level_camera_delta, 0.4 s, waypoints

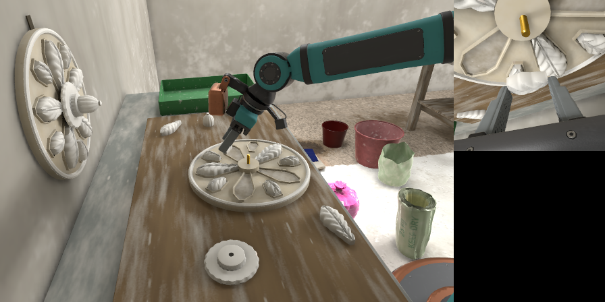R -16 393 722, -54 84 8, -16 0 -99, 49. Camera 488, -2 50 86, 100 4 0

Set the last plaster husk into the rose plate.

R570522582500502500490
